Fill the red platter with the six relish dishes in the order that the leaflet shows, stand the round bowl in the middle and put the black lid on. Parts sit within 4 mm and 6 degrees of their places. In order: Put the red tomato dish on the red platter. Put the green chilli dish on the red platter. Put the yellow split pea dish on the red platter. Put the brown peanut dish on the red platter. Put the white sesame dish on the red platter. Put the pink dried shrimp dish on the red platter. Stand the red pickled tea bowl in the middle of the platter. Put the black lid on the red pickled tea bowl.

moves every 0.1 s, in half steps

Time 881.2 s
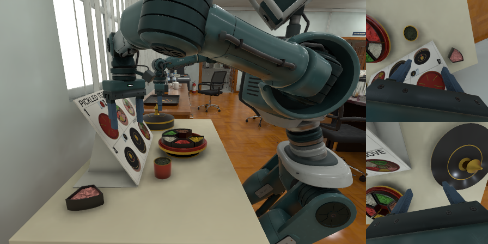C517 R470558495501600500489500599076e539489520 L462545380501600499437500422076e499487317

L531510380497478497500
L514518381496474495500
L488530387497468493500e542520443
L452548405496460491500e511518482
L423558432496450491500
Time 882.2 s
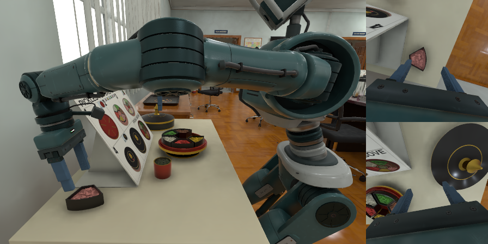C517 R470558495501600500489500599076e539489520 L439569349519598503514500401076e496501319

L496534535501468497500
L506516523500484500500
L505506511
L500502504
hold
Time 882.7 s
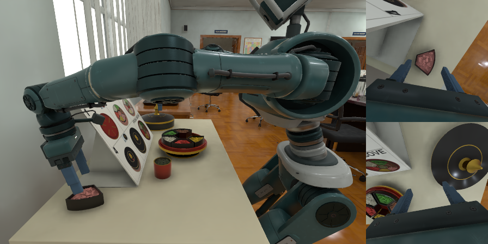C517 R470558495501600500489500599076e539489520 L439574353520598506529500404076e495504321

L498504501
L501524506
L500546509500498500500
L501550506
L501538502500500500460
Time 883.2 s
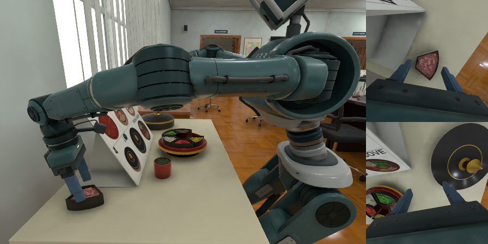C517 R470558495501600500489500599076e539489520 L438581355520598506529500404076e494508323

L500524500500500500460
L500512500500500500460
hold
hold
L500500500500500500460
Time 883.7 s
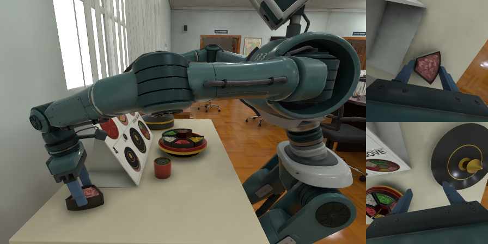C517 R471558495501600500489500599076e539489520 L439585355520598506529500404059e493510324

L500500500500500500460
L500500500500500500490
L500500500500500500490
L500500500500500500490
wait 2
L490482492500502500500
L484462479500508500500
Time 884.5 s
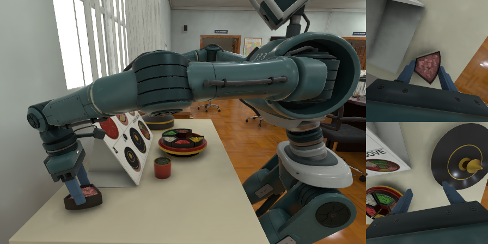C517 R470558495501600500489500599076e539489520 L437582353520598506528500404057e493509324

L501442455500526500500
L534434434500546500500
L569432431500562500500e550450409
L598438444499574498500e564452405
L610444467501584497500
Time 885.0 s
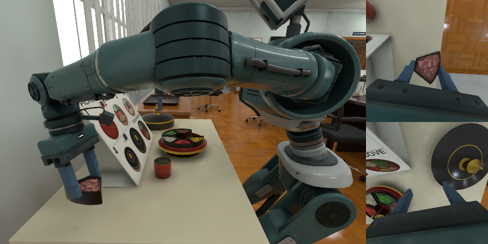C517 R470558495501600500489500599076e539489520 L452566339519598495477500403057e503499307

L614446485500592496500
L606452506499592498500
L599456525499592498500
L590460542499594498500
L580464555500594496500e509480496
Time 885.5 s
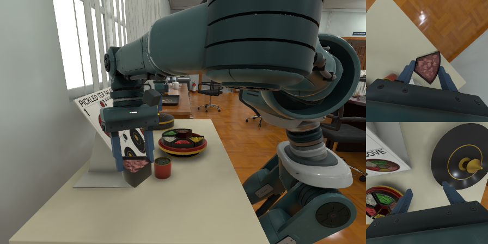C517 R471558495501600500489500599076e539489520 L478554344508598482412499453057e516495294

L570468567501592497500
L560472574499590498500
L554476583499594498500
L545482587501592497500e463470548
L538486593501592497500
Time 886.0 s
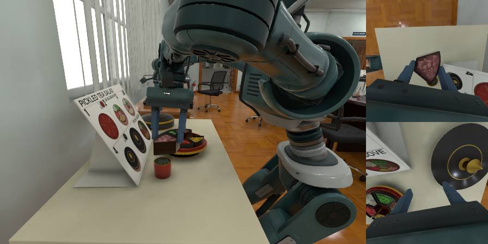C517 R470558495501600500489500599076e539489520 L492548364492598480406500535057e511489301

L533488595502592499500
L530492599502592499500
L527496602500592500500e456480577
L524500606500592500500e460480580
L523502608502592499500e463490583
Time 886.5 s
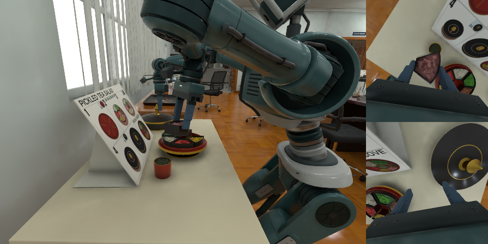C517 R471558495501600500489500599076e539488520 L500546391480598492464500593057e500483320

L522506611502592499500e467500586
L519512614502592499500e470508589
L521518618502592499500e474514591
L522524624502592499500
L524536625503588501500
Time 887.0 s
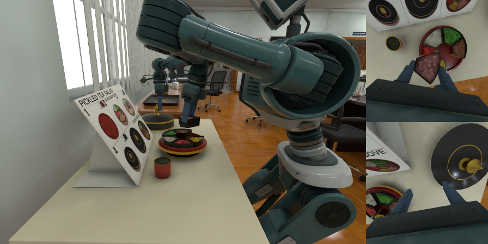C517 R471558495501600500489500599076e539488520 L505551422482598509545500589057e492485344

L527546622501582502500
L530552607501570502500
L528554586502556499500
L526548561502540499500
L520538539502526499500
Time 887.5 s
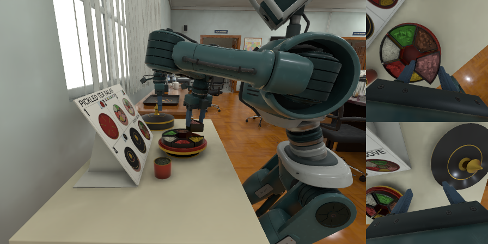C517 R470558495501600500489500599076e539489520 L513563445489598518584500554057e490496367

L511522519
L503508505500504500500
hold
hold
L497508499500498500500
